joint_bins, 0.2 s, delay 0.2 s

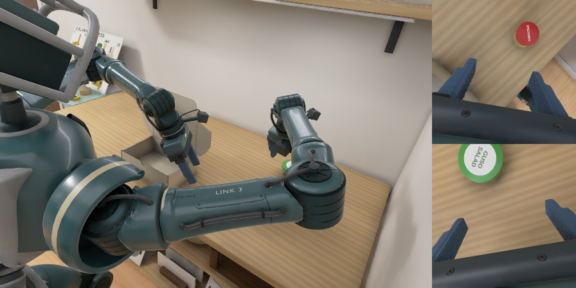R joints 114 55 -108 92 -93 74 -134, 570 -328 137, 39 -5 -92, -15 -99 -1, 110. L joints 106 7 -93 107 -93 65 -133, 368 -130 120, 23 -37 -90, -84 -54 0, 75. Torso joints 272. Base. Camera -145 -535 597, 72 47 -51, 59 -81 8

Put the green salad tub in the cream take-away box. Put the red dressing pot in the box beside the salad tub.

112 117 131 105 124 104 110 255 123 124 127 122 125 121 117 174 128 128 128 128
